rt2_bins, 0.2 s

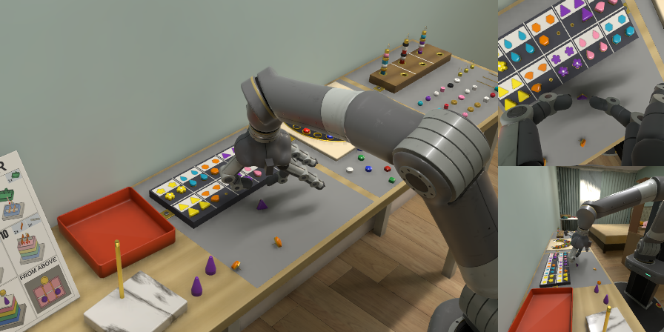R 573 -176 61, 11 -27 -96, -84 -55 6, 28, tips 0 -27 158, 30 125 157, 0 24 160, -30 124 157. Base. Camera 217 899 939, 27 -76 -59, -93 -37 5

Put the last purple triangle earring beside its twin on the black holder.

0 120 131 114 111 121 139 208 128 128 128 128 128 128 128 128 128 128 128 128 128 128 128
